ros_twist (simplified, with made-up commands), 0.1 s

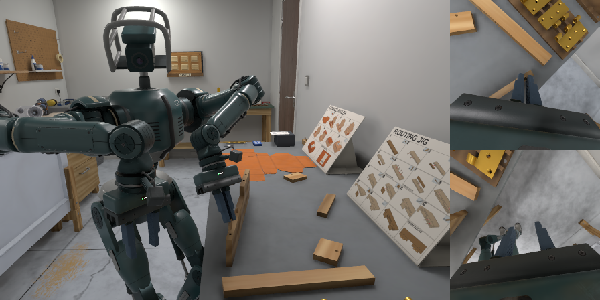R 469 -351 149, 0 -1 -100, -2 -100 1, 40. L 499 -123 121, 48 -14 -87, -28 -96 0, 6. Base. Camera 901 -623 472, -61 74 -27, 77 63 -2

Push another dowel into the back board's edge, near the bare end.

right_twist: {linear: {x: 0.000, y: 0.000, z: 0.000}, angular: {x: 0.00, y: 0.00, z: 0.00}}
right_gripper: {position: 0.040}
left_twist: {linear: {x: 0.003, y: -0.004, z: -0.027}, angular: {x: 0.00, y: 0.00, z: 0.00}}
left_gripper: {position: 0.000}
cmd_vel: {linear: {x: 0.000, y: 0.000}, angular: {z: 0.00}}
